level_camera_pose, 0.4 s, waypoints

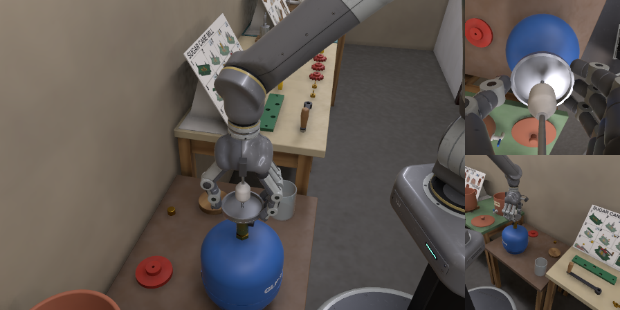R 18 563 605, 0 100 0, 100 0 -5, 88, tips 0 -57 176, 30 46 178, 0 54 178, -30 45 178. Base. Camera 865, 0 59 81, 100 1 0
R505641401500600500600500495088t500500500i500500500m500500500r500500500 B500500500

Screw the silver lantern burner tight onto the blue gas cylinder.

R505641402500600500592500540107t500492500i500516500m500510500r500520500
